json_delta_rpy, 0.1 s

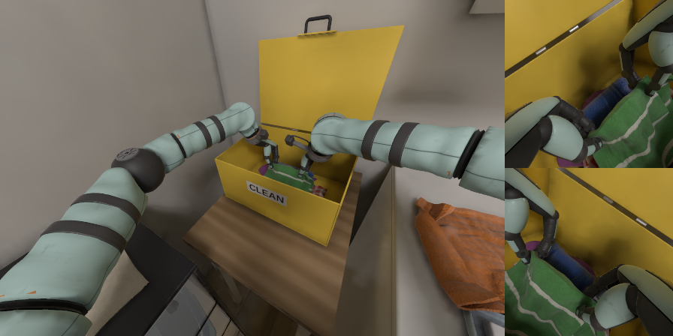R 670 54 104, -19 31 -93, 96 -11 -24, 1, tips 14 36 103, 18 48 105, 3 50 104. L 697 155 105, -33 -18 -93, -89 38 24, 1, tips 14 -35 103, 18 -48 105, 4 -49 104. Base. Head 20 22. Camera 243 33 473, 72 32 -62, 32 -94 -10

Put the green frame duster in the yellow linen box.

{"right": {"position": {"x": 6.2, "y": -0.9, "z": -2.7}, "rotation": {"roll": -0.1, "pitch": -0.9, "yaw": -0.2}, "grip": 0.00}, "left": {"position": {"x": 6.1, "y": -1.4, "z": -2.9}, "rotation": {"roll": -0.3, "pitch": -1.1, "yaw": 0.0}, "grip": 0.00}}
